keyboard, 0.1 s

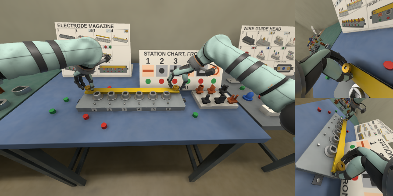R 142 283 411, 0 100 0, -94 0 34, 33, tips 12 16 105, 18 62 105, 3 62 105. L -268 285 397, 1 100 0, 94 0 -34, 33, tips 13 -17 105, 18 -62 105, 4 -62 105. Base. Head -3 18. Camera 340, 1 65 76, 100 -2 0

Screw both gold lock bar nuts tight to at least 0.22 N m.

R> q4 x7 thumb 0 2 0 index 0 -2 0 middle 0 -2 0 L> q4 x6 thumb 0 -3 0 index 0 3 0 middle 0 3 0
